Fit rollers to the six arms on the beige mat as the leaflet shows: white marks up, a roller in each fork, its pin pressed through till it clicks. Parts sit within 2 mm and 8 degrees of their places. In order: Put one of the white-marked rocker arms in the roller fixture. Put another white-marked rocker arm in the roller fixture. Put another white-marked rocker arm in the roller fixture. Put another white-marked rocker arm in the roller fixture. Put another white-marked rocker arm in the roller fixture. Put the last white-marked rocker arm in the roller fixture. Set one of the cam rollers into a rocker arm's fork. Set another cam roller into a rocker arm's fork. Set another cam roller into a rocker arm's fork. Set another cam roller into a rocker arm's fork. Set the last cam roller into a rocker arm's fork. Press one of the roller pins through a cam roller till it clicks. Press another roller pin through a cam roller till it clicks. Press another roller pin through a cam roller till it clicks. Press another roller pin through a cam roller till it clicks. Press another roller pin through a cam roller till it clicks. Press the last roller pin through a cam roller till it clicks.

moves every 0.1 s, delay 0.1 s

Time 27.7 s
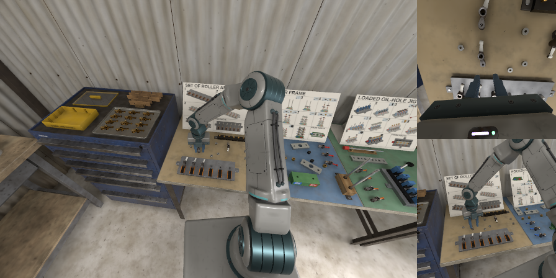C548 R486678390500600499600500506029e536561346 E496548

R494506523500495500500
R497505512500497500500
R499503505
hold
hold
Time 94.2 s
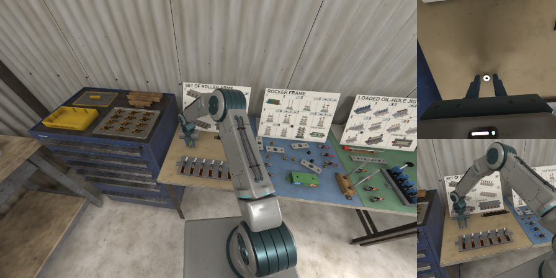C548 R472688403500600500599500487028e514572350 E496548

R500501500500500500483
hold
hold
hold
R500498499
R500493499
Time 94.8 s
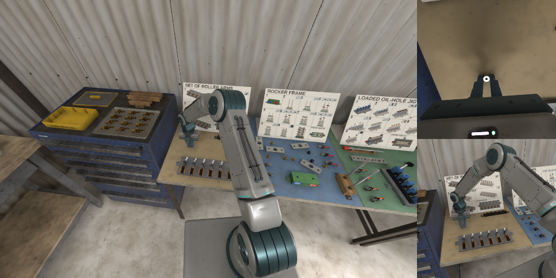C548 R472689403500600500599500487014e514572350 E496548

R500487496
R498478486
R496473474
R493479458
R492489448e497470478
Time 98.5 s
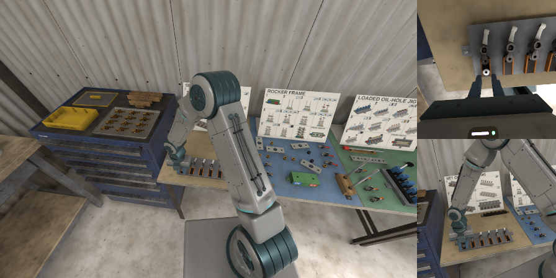C548 R464683354500600500599500487021e503549329 E496548

hold
R500500501500500500487
hold
hold
hold
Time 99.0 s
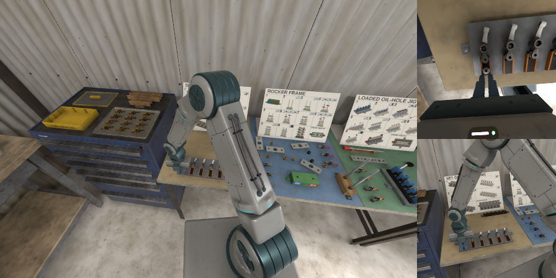C548 R464683354500600499599500487007e503549329 E496548

hold
R501500504
R502500508
R502500511
R502500511
R501500511
R501500510
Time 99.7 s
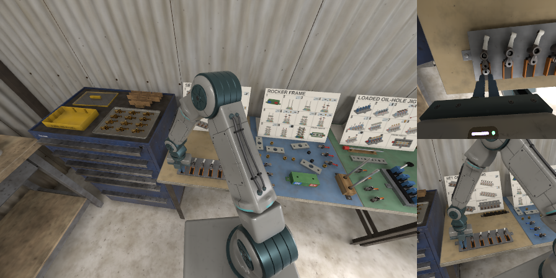C548 R465683358500600499599500487007e505550331 E496548

R501500507
R501499505e505502504
hold
R501500502
hold
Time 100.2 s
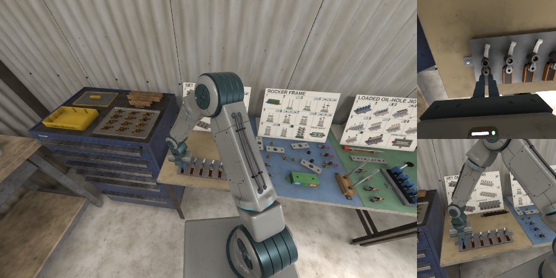C548 R465683361500600499599500487007e506551333 E496548

hold
R500499499
R500497498
R500494498
R502491501
R510487511
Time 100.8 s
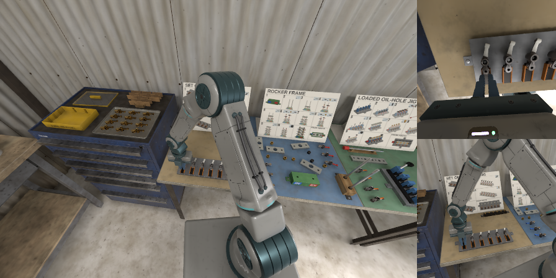C548 R465682361500600500599500487007e507550332 E496548

R520486522500500500515
R531490534
R538496543
R542499548
R543500550
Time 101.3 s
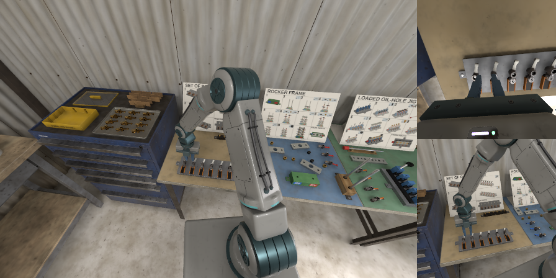C548 R478677376500600500599500487022e520551337 E496548

R544500550
R544500550
R544500550e531520518
R543500549
R542501547
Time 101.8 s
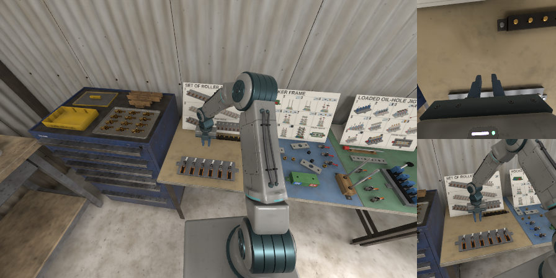C548 R500677402500600499599500487022e535560346 E496548

R538502543
R531505535
R523508526
R514509516
R507507509
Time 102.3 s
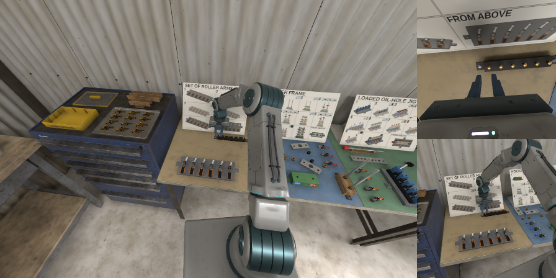C548 R516680420500600499599500487022e542571352 E496548

R503504504
hold
hold
hold
hold
R499502501
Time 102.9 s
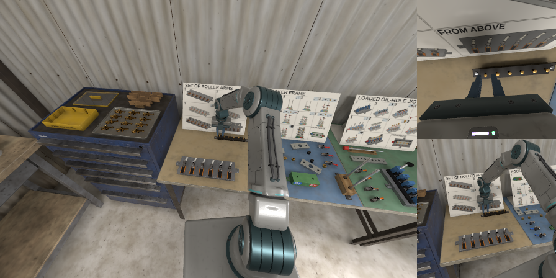C548 R517681421500600500599500487022e542572353 E496548

R499505502
R499507501
R499508501
R499506500
R500505500
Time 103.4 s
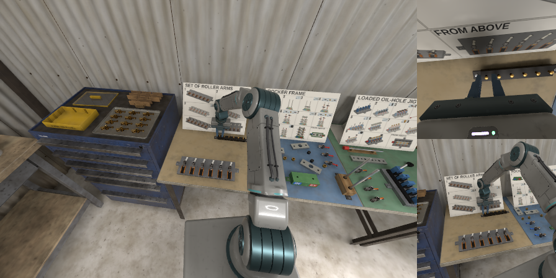C548 R517685422500600500599500487022e541575354 E496548

hold
R500501500500500500484
R500500500
hold
hold
R500499500
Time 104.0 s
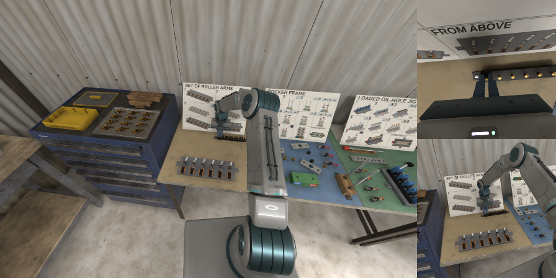C548 R517685422500600500599500487007e541575354 E496548

R500494499
R497487497
R490480489
R479477478
R466483464
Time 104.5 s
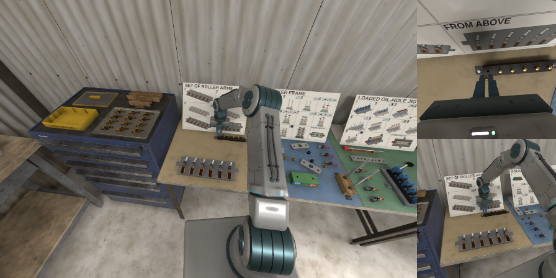C548 R513678417500600500599500487007e540568350 E496548

R456492453
R450498446e476474482
R448499444
R448500444
R448500445
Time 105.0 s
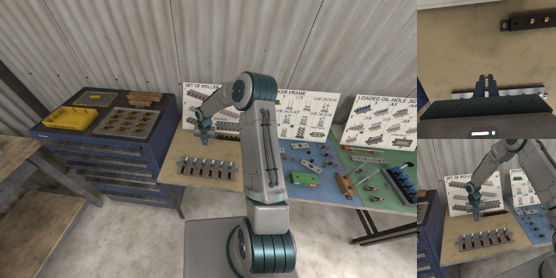C548 R489676391500600500599500487007e526554341 E496548

R450501447
R455501451
R464503460
R473505470
R483505481
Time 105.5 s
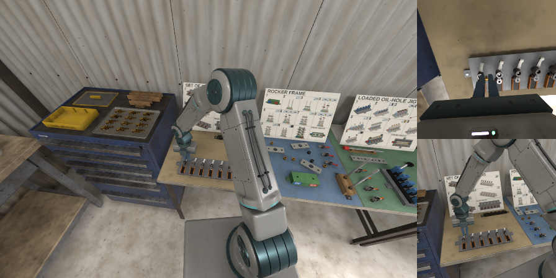C548 R468677368500600500599500487007e511549333 E496548

R490504489
R496502496
hold
hold
R500500500
hold
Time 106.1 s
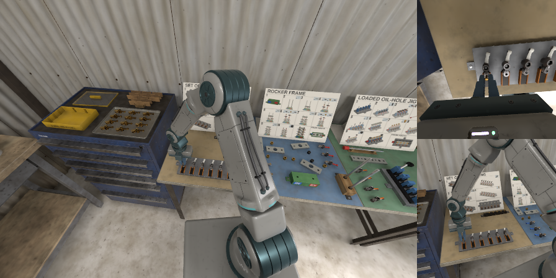C548 R466678365500600500599500487007e509549332 E496548

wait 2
R500501499
hold
R500502499
hold
R500503499
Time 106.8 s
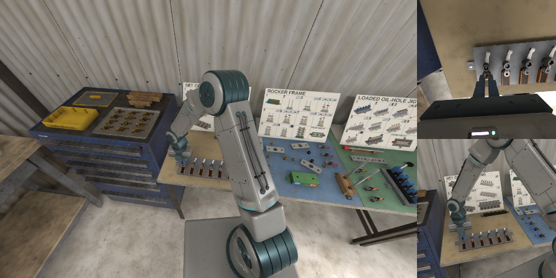C548 R466679365500600500599500487007e509550332 E496548

R500503500
hold
hold
R500500500
hold
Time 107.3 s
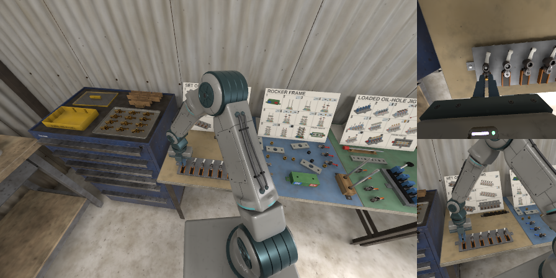C548 R466680365500600500599500487007e508550333 E496548

hold
R500502500
R500503500
R500505500
R500505500500500500506
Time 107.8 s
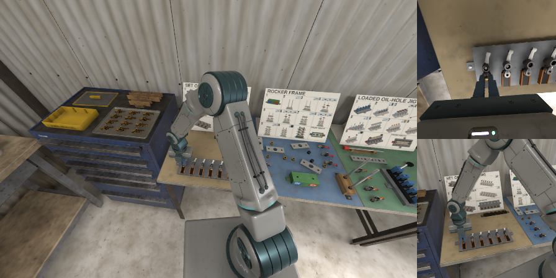C548 R466680365500600500599500487007e508551333 E496548

hold
hold
R500500500
R500499500
R500495500
R500490500
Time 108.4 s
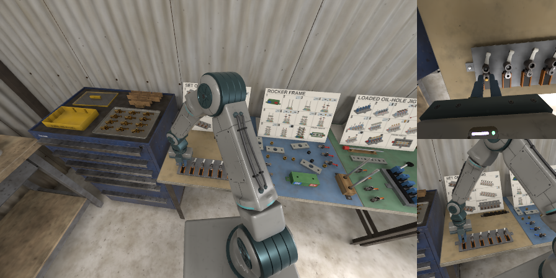C548 R466681365500600500599500487013e508551333 E496548

R500491500
R500496500500500500487
hold
R501502500
R501504500
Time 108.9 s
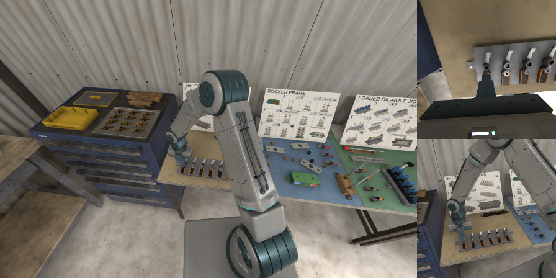C548 R466679365500600500599500487000e509550332 E496548

R500506500
R500507500
R500509500
R500510500
R500511500
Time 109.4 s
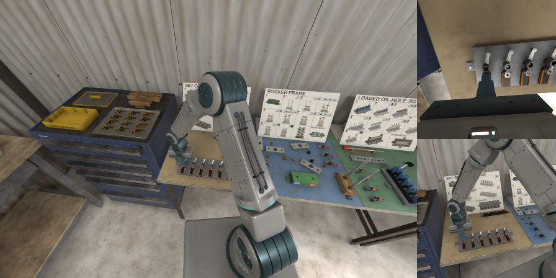C548 R466681365500600500599500487000e507551334 E496548

hold
R500508500
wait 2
R500503500
R502498502
R510492509e514496502
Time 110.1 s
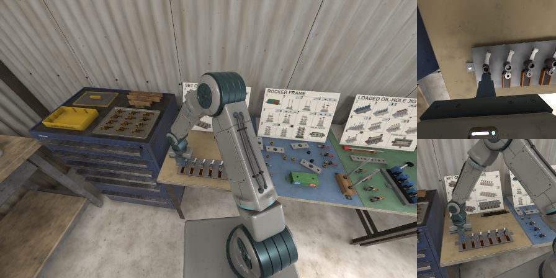C548 R466681365500600499599500487000e508551333 E496548

R520486518500500500522
R533489530
R541495539
R548500544
R550499546
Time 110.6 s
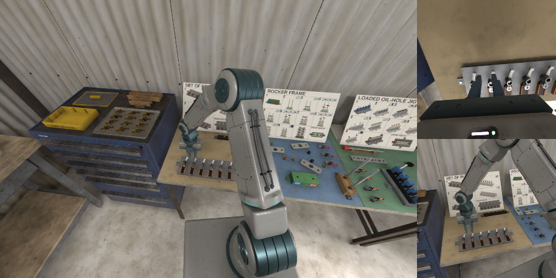C548 R482677381500600499599500487022e521552338 E496548

R550499546
R550500546
R550500546e534518515
R550500545
R547501543
